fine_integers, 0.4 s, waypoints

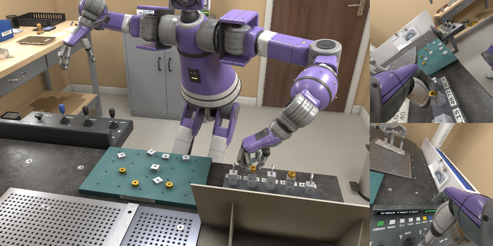R 350 -333 273, 1 0 -100, 95 -30 1, 96, tips 15 -12 123, 21 106 124, 4 106 125, -13 107 122. L 423 404 94, -1 1 -100, -43 90 1, 13, tips 16 -32 124, 24 -60 125, 6 -61 125, -10 -42 56. Camera 1225 640 695, -76 -44 -48, -50 87 -1
34994,-33255,27344,25269,18603,80,9600,1496,-1203,12306,2111,10565,12424,396,10633,12532,-1254,10669,12162,42286,40403,9391,6923,-30597,-127,1322,1630,-3247,12443,2425,-6028,12516,603,-6111,12525,-1000,-4222,5610

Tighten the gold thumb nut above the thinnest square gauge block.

35048,-33243,27229,25284,18613,49,9600,1492,-1200,12307,2112,10562,12425,393,10631,12533,-1256,10666,12164,42433,40351,9349,-6213,-30768,-76,0,1439,-4545,12044,2268,-5356,12346,588,-5489,12280,-1000,-4322,5609
